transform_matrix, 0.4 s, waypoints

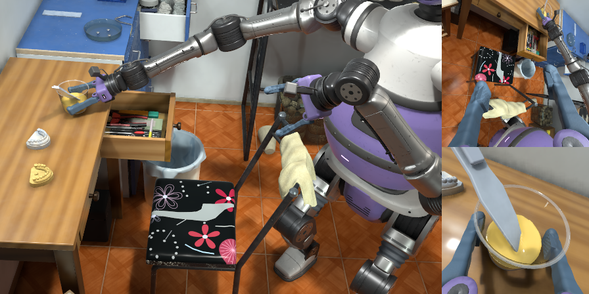R 614 -755 154, 76 -52 -39, -57 -82 0, 86. L 503 -78 470, 11 -70 -70, -26 -70 66, 80. Camera 1267 426 1155, -57 -49 -67, -70 71 8
right matrix: 0.324 -0.569 0.756 0.614 -0.224 -0.822 -0.524 -0.755 0.919 0.000 -0.394 0.154; gripper: 0.086
left matrix: 0.960 -0.259 0.107 0.503 -0.111 -0.703 -0.702 -0.078 0.257 0.662 -0.704 0.470; gripper: 0.080

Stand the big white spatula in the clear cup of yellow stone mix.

right matrix: 0.322 -0.570 0.756 0.614 -0.225 -0.821 -0.524 -0.755 0.920 -0.001 -0.393 0.152; gripper: 0.077
left matrix: 0.960 -0.259 0.107 0.503 -0.111 -0.703 -0.702 -0.077 0.257 0.662 -0.704 0.470
